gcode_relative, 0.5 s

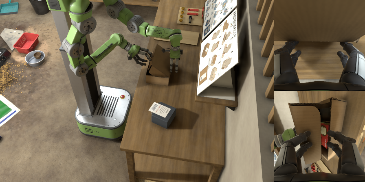R 418 -46 924, 81 -1 -58, -58 1 -81, 44, tips 18 -30 147, 18 29 147, -18 29 146, -18 -29 147. L 604 1 872, 6 0 -100, 0 100 0, 113, tips 18 65 147, 18 -64 147, -18 -64 147, -18 64 146. Base. Camera 728 -1455 2286, -18 63 -76, 97 23 -4

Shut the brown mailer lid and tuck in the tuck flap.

T1 G91 G1 X0.8 Y0.0 Z-3.5 A0.2 B-0.2 C0.6 S45.3
T2 G91 G1 X-0.3 Y1.6 Z9.8 A-0.3 B0.1 C0.6 S112.7
T2 M100 (thumb) 0.1 -1.2 0.0
